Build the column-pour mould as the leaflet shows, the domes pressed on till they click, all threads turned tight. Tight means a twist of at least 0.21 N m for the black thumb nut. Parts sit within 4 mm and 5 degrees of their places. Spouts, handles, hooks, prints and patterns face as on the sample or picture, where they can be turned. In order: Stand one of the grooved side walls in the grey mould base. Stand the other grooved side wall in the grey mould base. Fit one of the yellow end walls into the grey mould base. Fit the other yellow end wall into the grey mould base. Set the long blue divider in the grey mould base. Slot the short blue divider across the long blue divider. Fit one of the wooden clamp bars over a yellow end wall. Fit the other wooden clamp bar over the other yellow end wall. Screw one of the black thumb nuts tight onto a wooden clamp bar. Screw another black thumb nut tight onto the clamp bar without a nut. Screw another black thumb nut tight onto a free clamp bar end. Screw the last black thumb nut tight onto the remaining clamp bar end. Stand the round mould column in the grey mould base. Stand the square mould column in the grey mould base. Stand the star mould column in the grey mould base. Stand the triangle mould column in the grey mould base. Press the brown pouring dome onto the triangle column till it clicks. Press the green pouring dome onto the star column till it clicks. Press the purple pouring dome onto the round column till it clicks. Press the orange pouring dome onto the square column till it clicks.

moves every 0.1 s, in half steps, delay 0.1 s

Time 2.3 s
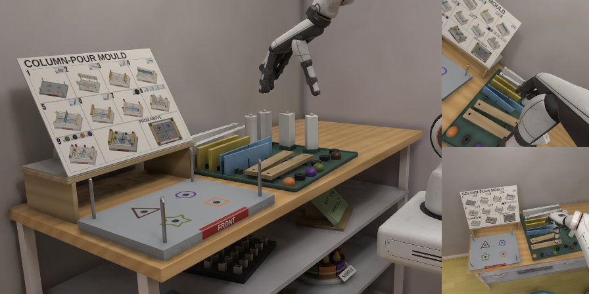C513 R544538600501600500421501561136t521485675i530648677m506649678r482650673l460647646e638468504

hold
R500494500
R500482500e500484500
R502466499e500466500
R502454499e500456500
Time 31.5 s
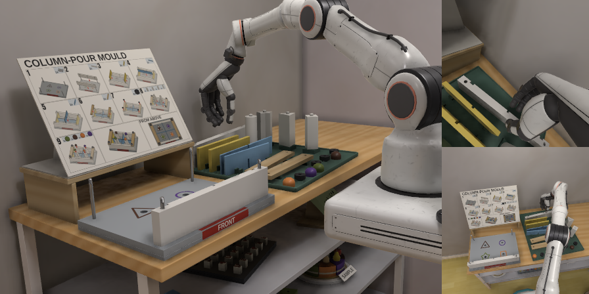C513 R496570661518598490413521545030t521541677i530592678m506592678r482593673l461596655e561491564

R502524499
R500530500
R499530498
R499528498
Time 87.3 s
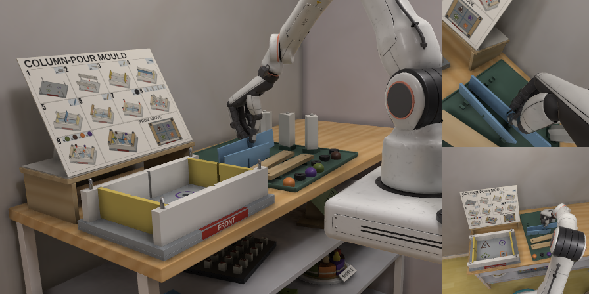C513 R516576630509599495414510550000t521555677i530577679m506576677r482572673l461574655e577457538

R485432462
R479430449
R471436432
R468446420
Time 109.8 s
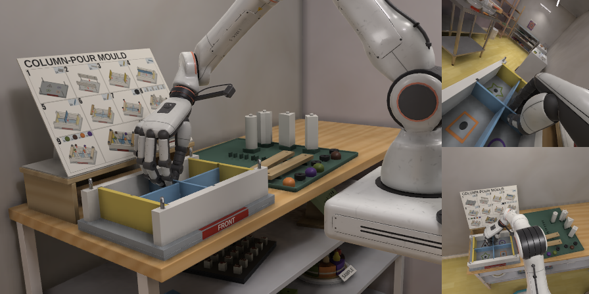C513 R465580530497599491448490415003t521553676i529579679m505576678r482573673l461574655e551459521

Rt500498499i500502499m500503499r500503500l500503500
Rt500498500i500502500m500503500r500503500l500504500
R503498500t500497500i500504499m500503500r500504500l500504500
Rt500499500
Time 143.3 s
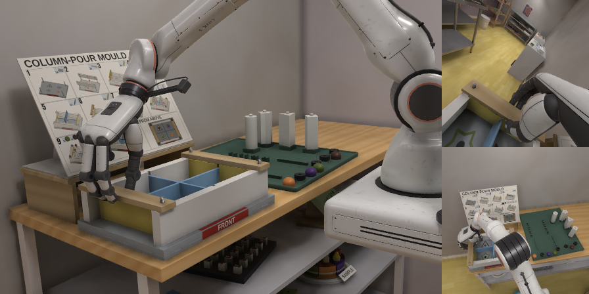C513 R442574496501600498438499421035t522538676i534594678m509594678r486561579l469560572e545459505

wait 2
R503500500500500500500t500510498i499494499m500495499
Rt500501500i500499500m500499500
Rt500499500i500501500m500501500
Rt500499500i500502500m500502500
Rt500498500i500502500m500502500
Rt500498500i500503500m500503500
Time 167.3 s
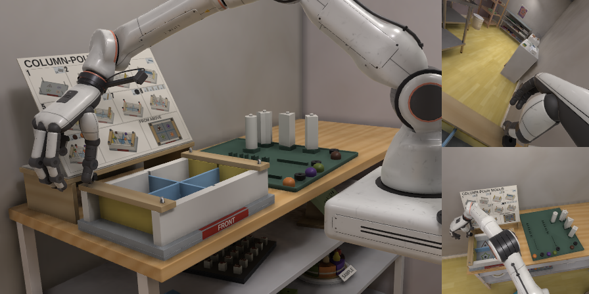C513 R415567500497600496437496422041t522537676i533598678m509598678r486557594l469556584e528475509

R517500562
R549498538t500496501
R563498506t501496500
R553498467t505495501
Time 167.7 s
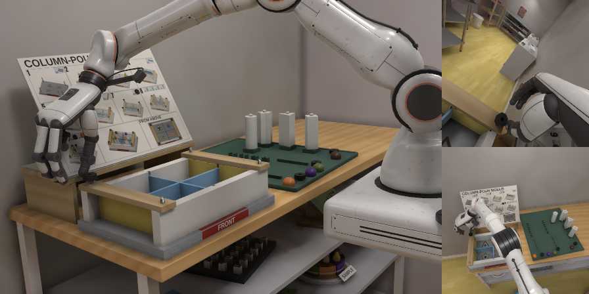C513 R419568510496600496437494422041t516536676i533598678m509598678r486557594l469556584e533471512

R527500441t507499500
R489500436t507503500
R456498452t504508499
R443498492t500509499
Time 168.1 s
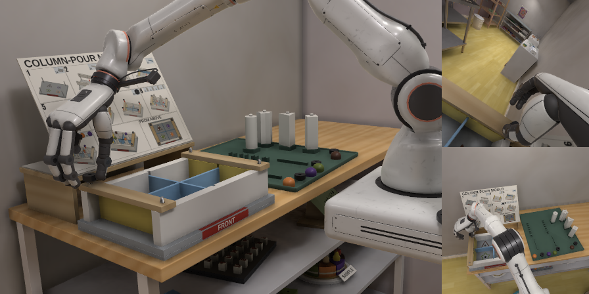C513 R421568500497600496437495422049t525529677i533598678m509598678r486557594l469556584e533470508

R448498527t497507499
R481498556t496503500
R515498563t495499500
R546498541t497496501
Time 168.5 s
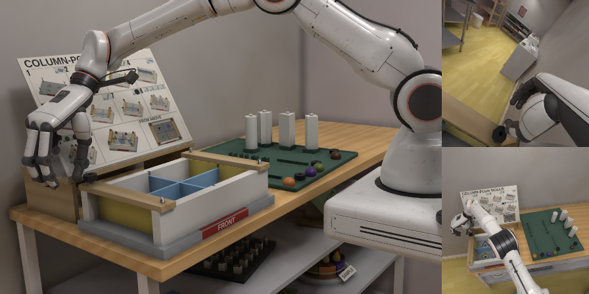C513 R413568506497600496437495422035t523543675i533598678m509598678r486557594l469556584e529476512

R564500511t499491502
R554500469t504490502
R532502441t508495501
R490500434t508501500
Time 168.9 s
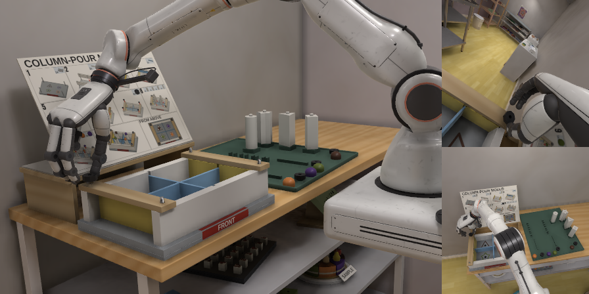C513 R423568506496600496437494422049t517528677i533598678m509598678r486557594l469556584e536468510

R457500450t505507499
R441498490t501509499
R449498529t496508499
R479498557t495504500
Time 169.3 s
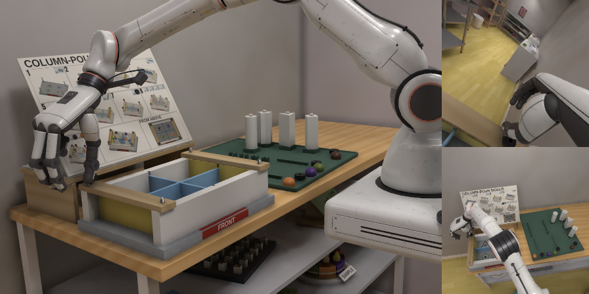C513 R415568499498600496437496422042t528536676i533598678m509598678r486557594l469556584e529475509

R514500564t494500500
R547498542t496496501
R565500508t499492501
R556500468t503491502
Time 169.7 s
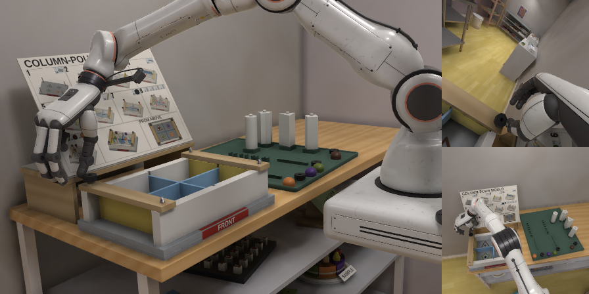C513 R418568510496600496437494422037t515540676i533598678m509598678r486557594l469556584e533471512

R530500439t507495501
R491500435t508501500
R457500450t505507499
R440498491t501510499
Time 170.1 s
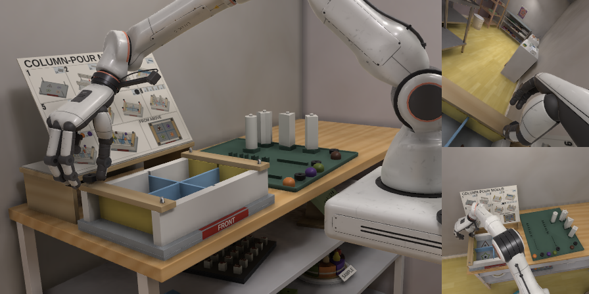C513 R421568500497600496437495422050t525527678i533598678m509598678r486557594l469556584e533470508

R445498529t497509499
R478498559t495504499
R515500563t496500500
R548498540
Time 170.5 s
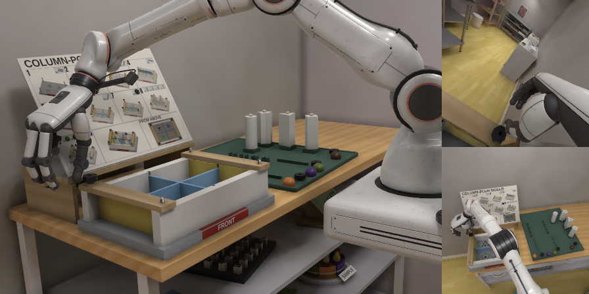C513 R413568506497600496437495422036t522541675i533598678m509598678r486557594l469556584e528476512

R566500507t499493501
R557498467t503493501
R532500438t507497501
R490500434t507502501
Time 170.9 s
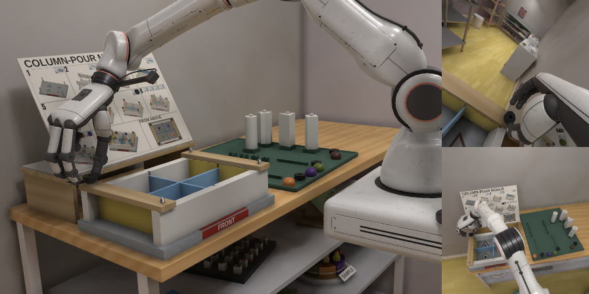C513 R424568506496600496437494422048t517529677i533598678m509598678r486557594l469556584e536467510

R454500449t504506500
R438498492t501508499
R444498532t498507499
R477496561t497503499
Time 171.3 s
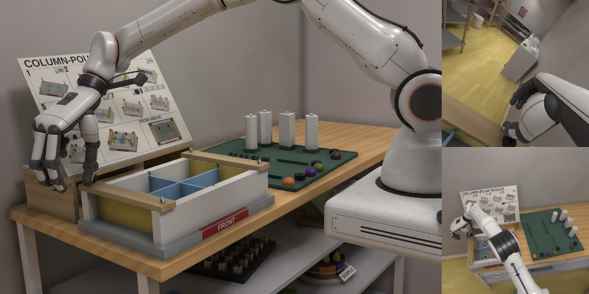C513 R414568500497600496437496422041t525536677i533598678m509598678r486557594l469556584e528476509

R515498563t497500500
R551496540t498496500
R568498506t499495501
R557498467
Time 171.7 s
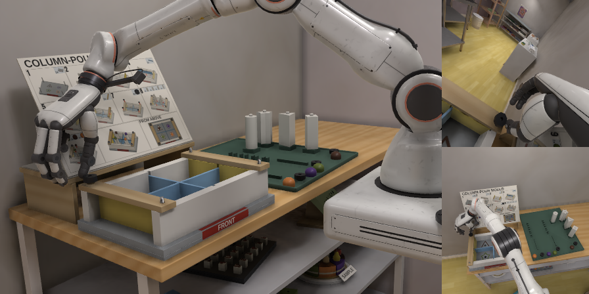C513 R418568510496600496437494422040t517537676i533598678m509598678r486557594l469556584e533471512

R532500438t505498501
R490498434t506502500
R452498450t504506499
R438498492t501506499
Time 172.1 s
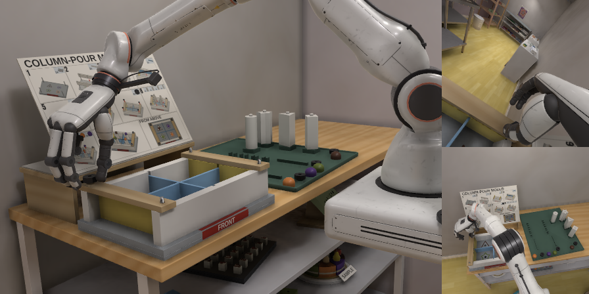C513 R421568499497600496437495422047t524530677i533598678m509598678r486557594l469556584e533470508

R446498531t497505499
R478496559t497502500
R515498566t497499500
R553498543
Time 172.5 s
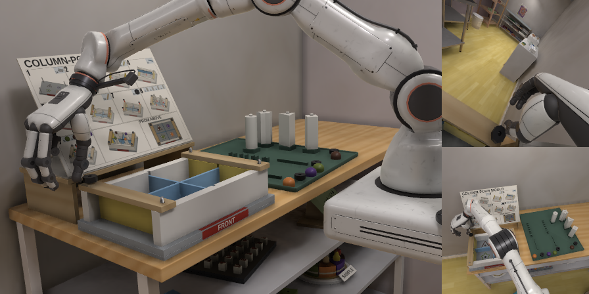C513 R413569506497600496437495422040t522538676i533598678m509598678r486557594l469556584e528477512

R570498516t500496501
R550498499505500497500
R522502497509500491500t503499500
Rt501500500
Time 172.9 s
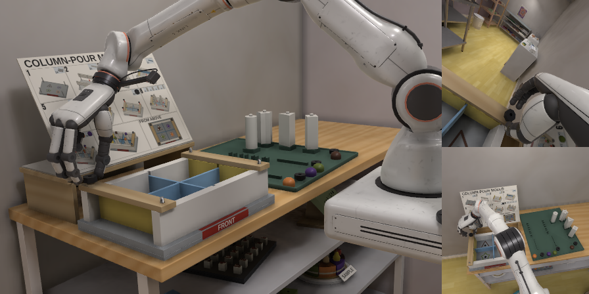C513 R423569510498600498437497422043t521534677i533598678m509598678r486557594l469556584e534470512

hold
R503498500t500501500
hold
Rt500503500i501498500m500498500
Rt500505500i501495500m500496500
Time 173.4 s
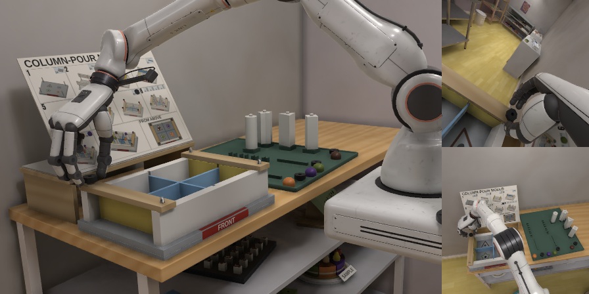C513 R423569510500600500437500422043t521535677i533598678m509598678r486557594l469556584e534470512

Rt500505500m500496500
Rt500505500i500495500m500496500
Rt500501500i500495500m500496500
Rt500499500i500495500m500496500
